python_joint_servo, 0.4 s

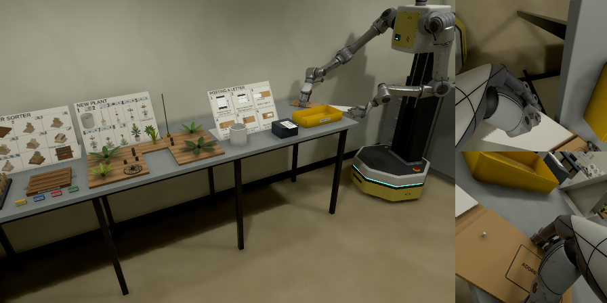R joints 42 19 -46 62 52 -45 -19, 735 -86 774, 6 -2 -100, 62 78 2, 104, tips 8 -14 131, 24 111 135, 6 112 135, -11 109 132. L joints -13 8 -17 109 27 -51 146, 510 146 775, 76 -64 -8, 4 -8 100, 0, tips 18 -45 133, 25 -58 134, 7 -58 134, -11 -70 130. Torso joints 821. Base. Camera 1546 1955 1530, -9 -88 -47, -99 13 -5
right.servo_j([0.735, 0.329, -0.794, 1.084, 0.905, -0.784, -0.334])
right.gripper.move(0.104)
right.move_thumb(0.008, -0.014, 0.131)
right.move_index(0.024, 0.111, 0.135)
right.move_middle(0.006, 0.112, 0.135)
right.move_ring(-0.011, 0.109, 0.132)
left.servo_j([-0.232, 0.133, -0.295, 1.902, 0.468, -0.890, 2.547])
left.gripper.move(0.000)
left.move_thumb(0.018, -0.045, 0.133)
left.move_index(0.025, -0.058, 0.134)
left.move_middle(0.007, -0.058, 0.134)
left.move_ring(-0.011, -0.070, 0.130)
torso.move(0.821)
base.move(0.000, 0.000, 0.000)

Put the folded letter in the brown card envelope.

right.servo_j([0.738, 0.327, -0.798, 1.074, 0.914, -0.786, -0.345])
right.gripper.move(0.094)
right.move_thumb(0.004, -0.005, 0.132)
right.move_index(0.025, 0.104, 0.137)
right.move_middle(0.006, 0.110, 0.135)
right.move_ring(-0.011, 0.106, 0.132)
left.servo_j([-0.183, 0.112, -0.308, 1.846, 0.452, -0.877, 2.567])
left.move_thumb(0.021, -0.059, 0.127)
left.move_index(0.023, -0.048, 0.130)
left.move_middle(0.006, -0.051, 0.130)
left.move_ring(-0.011, -0.071, 0.130)
